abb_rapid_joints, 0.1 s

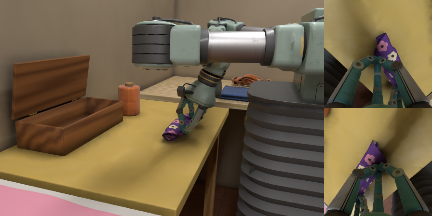R joints 96 29 -105 139 -149 104 79, 401 -105 40, 37 1 -93, -93 -2 -37, 0, tips 0 -6 148, 8 4 148, -7 5 148. L joints 90 18 -97 133 -153 116 78, 397 38 39, 36 1 -93, 93 2 36, 0, tips 0 5 148, 6 -4 147, -8 -6 147. Torso joints 269. Base. Camera 193 874 316, 31 -92 -25, -95 -32 3
T_ROB_R: MoveAbsJ [96.2,29.4,-105.3,139.3,-149.2,103.7,79.3], vmax, fine, tool0;
T_ROB_R: g_MoveTo 0.0;
T_ROB_R: Set_thumb [0.0,-6.3,148.2];
T_ROB_R: Set_index [7.5,3.9,147.9];
T_ROB_R: Set_middle [-6.8,4.9,147.8];
T_ROB_L: MoveAbsJ [89.7,17.6,-97.1,132.6,-153.2,116.4,77.9], vmax, fine, tool0;
T_ROB_L: g_MoveTo 0.0;
T_ROB_L: Set_thumb [0.0,4.7,148.0];
T_ROB_L: Set_index [6.4,-3.6,147.4];
T_ROB_L: Set_middle [-8.2,-6.0,147.1];
Set_torso [268.5];
Set_base [0.0,0.0,0.0];

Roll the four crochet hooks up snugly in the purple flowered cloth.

T_ROB_R: MoveAbsJ [95.3,29.3,-106.2,139.3,-150.8,103.5,79.8], vmax, fine, tool0;
T_ROB_R: g_MoveTo 4.0;
T_ROB_R: Set_thumb [0.0,8.6,140.2];
T_ROB_R: Set_index [-9.8,-6.0,137.2];
T_ROB_R: Set_middle [9.2,-5.5,136.8];
T_ROB_L: MoveAbsJ [90.3,17.3,-99.5,132.8,-153.2,114.2,80.3], vmax, fine, tool0;
T_ROB_L: g_MoveTo 4.0;
T_ROB_L: Set_thumb [0.0,-9.9,140.1];
T_ROB_L: Set_index [-10.0,5.4,136.3];
T_ROB_L: Set_middle [7.8,4.6,137.1];
Set_torso [269.9];
Set_base [0.1,0.0,0.0];
